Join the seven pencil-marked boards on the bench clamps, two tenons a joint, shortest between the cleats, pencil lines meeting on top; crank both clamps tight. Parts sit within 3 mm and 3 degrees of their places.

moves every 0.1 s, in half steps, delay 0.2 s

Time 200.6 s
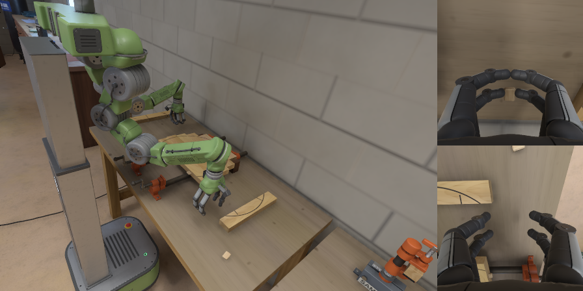C531 R512672417500600500424500436065t518459647i518541647m482541646r482460646e443631442 L451686606501600501435500576000t518507631i518494631m482484631r482516631e396640550

L484480386
L484480386
L481480385i500502499
L481480385498502501500
L481482385
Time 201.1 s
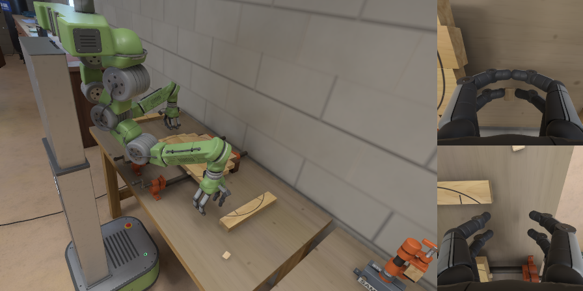C531 R512672417500600500424500436065t518459647i518541647m482541646r482460646e443631442 L447681577501600501435500576000t518508630i518495630m482484631r482516631e385644534

L481484385
L483490384
L483496384
L482500382
L481504385
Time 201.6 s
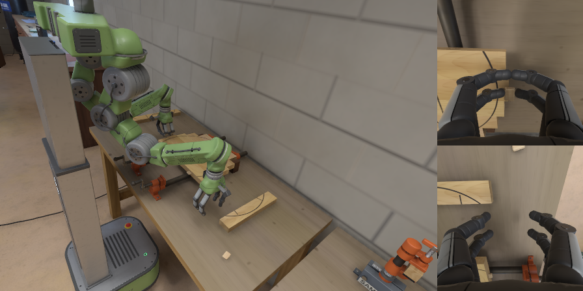C531 R512672417500600500424500436065t518459647i518541647m482541646r482460646e443631442 L442677544500600501436499577000t518508630i518495630m482484631r482516631e373643524

L481514390
L483526398
L489538424
L492542452
L497528477
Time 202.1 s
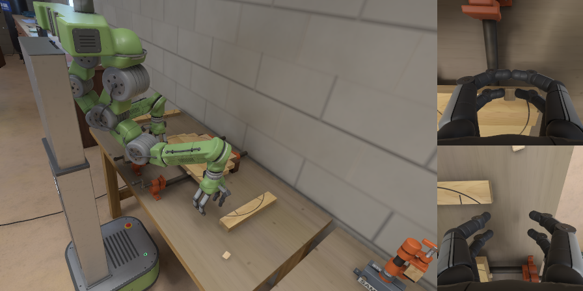C531 R512672417500600500424500436065t518459647i518541647m482541646r482460646e443631442 L438681519500600501436499577000t518508630i518495630m482484631r482516631e366647523

L498510492
hold
hold
hold
hold
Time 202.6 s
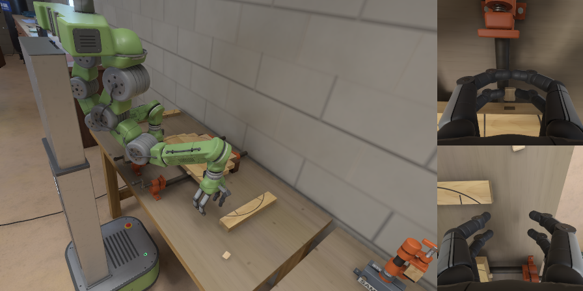C531 R512672417500600500424500436065t518459647i518541647m482541646r482460646e443631442 L438686515500600500436500577000t518508630i518495630m482484631r482516631e366649523

L498500501
L499502503
hold
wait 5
L507498508
L514498517
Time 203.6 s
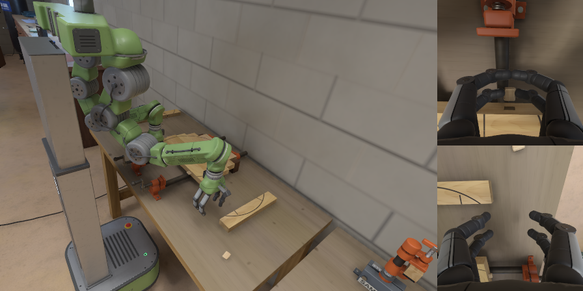C531 R512672417500600500424500436065t518459647i518541647m482541646r482460646e443631442 L438686515500600500436500577000t518508630i518495630m482484631r482516631e366649523

L517498518
L515498515
Re500502500 L510498510e509490500
L506496506
L501498502
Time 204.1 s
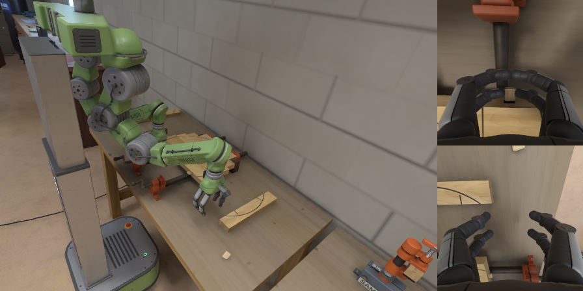C531 R512672417500600500424500436065t518459647i518541647m482541646r482460646e443632442 L442686519500600500436500577000t518508630i518495630m482484631r482516631e369648523

L500502500
L498504501
hold
L499500503
L501496502
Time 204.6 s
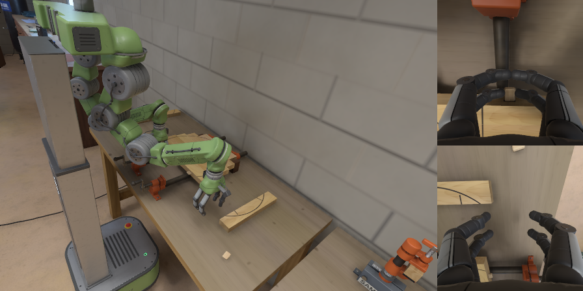C531 R512672417500600500424500436065t518459647i518541647m482541646r482460646e443632442 L442686519500600500436500577000t518508630i518495630m482484631r482516631e369648523

hold
L501498502
L504500507
L507500510
L507500510
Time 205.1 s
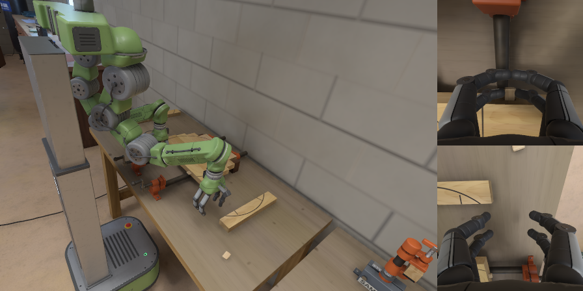C531 R512672417500600500424500436065t518459647i518541647m482541646r482460646e443632442 L443686520500600500436500577000t518508630i518495630m482484631r482516631e370648523

L509498509
L506498506
hold
hold
hold
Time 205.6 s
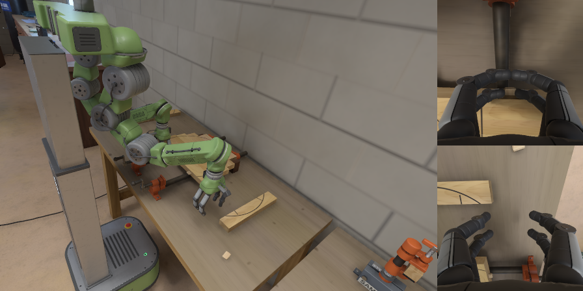C531 R512672417500600500424500436065t518459647i518541647m482541646r482460646e443632442 L445686521500600500436500577000t518508630i518495630m482484631r482516631e372648523

L498498501t500503500i500497500m500501499r500499499
L498496501t500510501i500488501m500496499r500504499
Lt500515501i500482501m500492500r500507500
L498496501m500492500r500508500
L497494499t500507500
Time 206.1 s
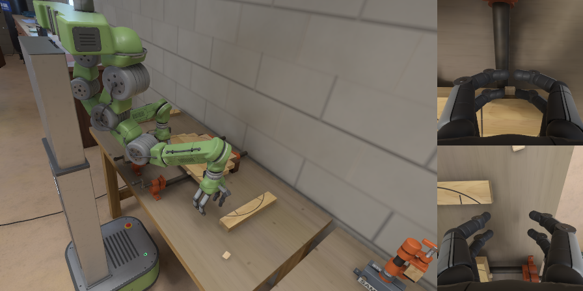C531 R512672417500600500424500436065t518459647i518541647m482541646r482460646e443632442 L445685521500600500436500577022t518520631i518482631m482479630r482520631e372647523

L494486497
L490476494
L489462492
L490452494
L491454496
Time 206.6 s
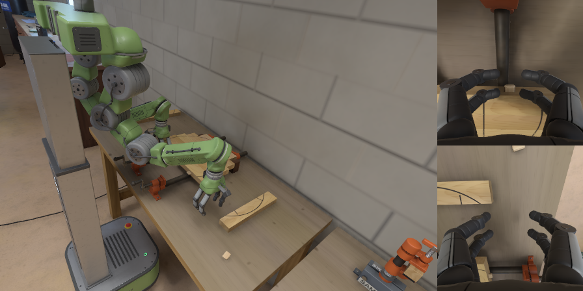C531 R512672417500600500424500436065t518459647i518541647m482541646r482460646e443632442 L444680520500600500436500577032t518524631i518476631m482476630r482524630e372645523

L491462496
L494478497
hold
hold
hold
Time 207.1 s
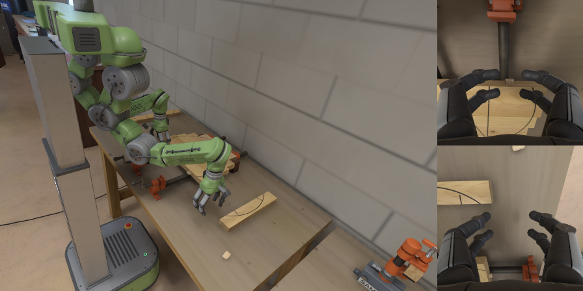C531 R512672417500600500424500436065t518459647i518541647m482541646r482460646e443632442 L443673519500600500436500577032t518524631i518476631m482476630r482524630e371638523

hold
Lt500501502i500498502m500498502r500502502
Lt500512510i500487510m500488510r500512510
Lt500525515i500469516m500470517r500530517
Lt500540513i500462513m500462514r500537514
Lt500537505i500468506m500468506r500532506
Li500478500m500479500r500522500
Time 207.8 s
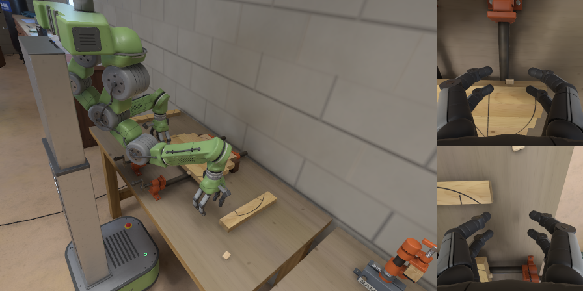C531 R512672417500600500424500436065t518459647i518541647m482541646r482460646e443632442 L443673519500600500436500577087t518551647i518448647m482447647r482552647e371638523

hold
Lm500495499r500504499
hold
L495500512t500490500i500506499m500505499r500494499
L495502532t500486501i500512500m500511500r500489500
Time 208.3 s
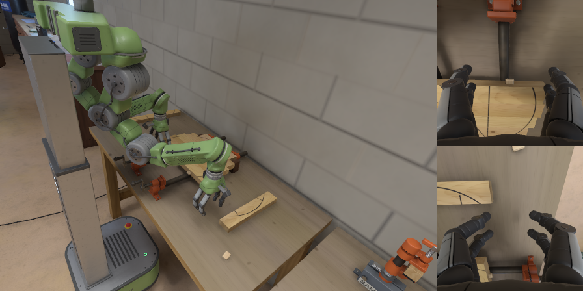C531 R512672417500600500424500436065t518459647i518541647m482541646r482460646e443632442 L443673519500600500436500577126t518574646i518426647m482426647r482573647e371638523

L491502559t500488500i500511500m500511500r500489500
L488504584t500493500i500511500m500511500r500489500
L485506599t500495500i500511500m500511500r500489500
L484508609t500496500i500511500m500511500r500489500
L483508611t500495500i500511500m500511500r500489500
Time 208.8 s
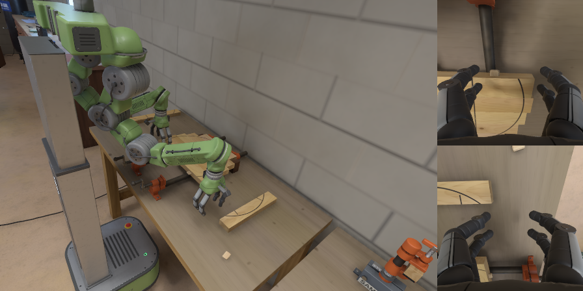C531 R512672417500600500424500436065t518459647i518541647m482541646r482460646e443632442 L441674536500600500436500577099t518558647i518443647m482443647r482557647e370638523

L483506611t500494500i500511500m500511500r500489500
L481506612t500493500i500504500m500504500r500496500
L478506612t500492500i500504500m500504500r500496500
L477508613t500492500i500503500m500504500r500497500
L476508611t500501500i500506500m500506500r500494500
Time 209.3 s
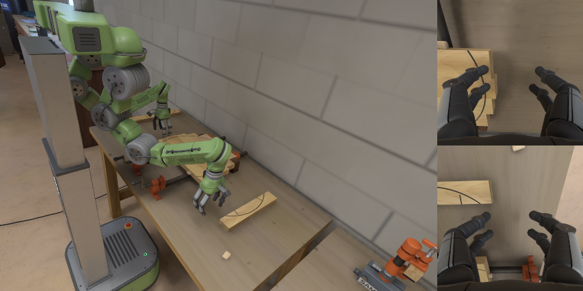C531 R512672417500600500424500436065t518459647i518541647m482541646r482460646e443632442 L437676565500600499436501577077t518548647i518455647m482454647r482545647e374638527

L473508610t500502500i500501500m500501500r500499500
L470508609t500497500i500501500m500500499r500500499
L468510608t500495499i500505499m500506499r500495499
L467508607t500499500i500500499m500500499r500501500
L467508607t500499500i500501500m500501500r500499500
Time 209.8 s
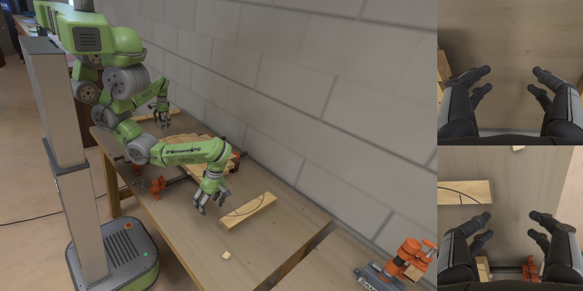C531 R512672417500600500424500436065t518459647i518541647m482541646r482460646e443632442 L430678593500600499436501577068t518543647i518459647m482459646r482541646e381637538

L467508607t500499500i500497500m500497500r500503500
L465508608
L462508607
L459508606
L458508604
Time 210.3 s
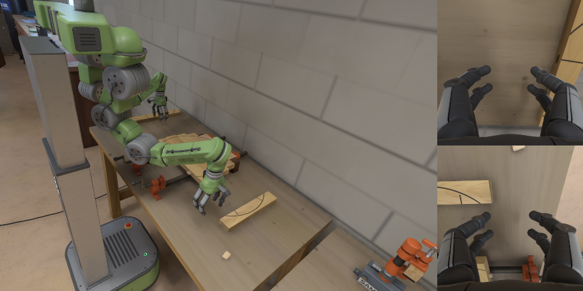C531 R512672417500600500424500436065t518459647i518541647m482541646r482460646e443632442 L421681621500600499436501577068t518542647i518459646m482459646r482542646e385634555

L457508602
L460508599
L465506587503502501500
L473502567
L483500541
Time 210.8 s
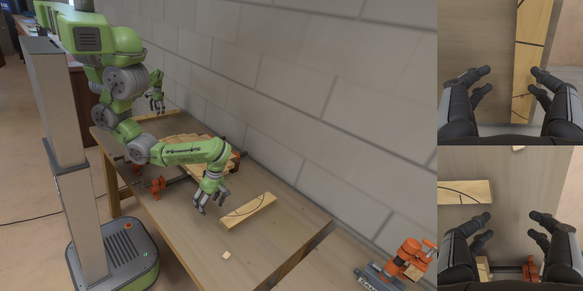C531 R512672418500600500424500436065t518459647i518541647m482541646r482460646e443632442 L411684647500600499436501577068t518542647i518458646m482458646r482542646e385626574

L493498517
hold
hold
L501498497500500500500
hold
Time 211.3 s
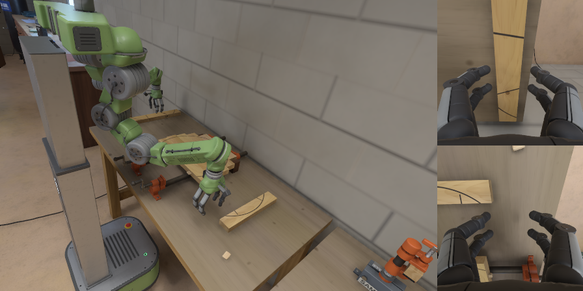C531 R512672417500600500424500436065t518459647i518541647m482541646r482460646e443632442 L409684652500600500436500577068t518542647i518458646m482458646r482542646e385623579

hold
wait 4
L498498496
hold
hold
hold
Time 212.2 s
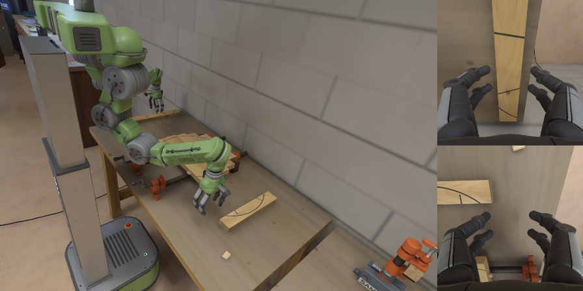C531 R512672417500600500424500436065t518459647i518541647m482541646r482460646e443632442 L409684652500600500436500577068t518542647i518458646m482458646r482542646e385623579

L499518494
L497536490
L497542490
L497534495
L499528498
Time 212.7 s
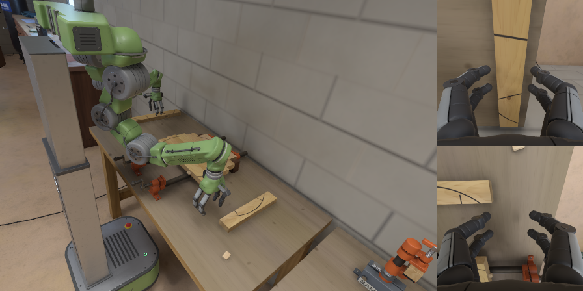C531 R512672417500600500424500436065t518459647i518541647m482541646r482460646e443632442 L408691651500600500436500577068t518542647i518458646m482458646r482542646e385625578

L499524498
L501516497
hold
hold
hold
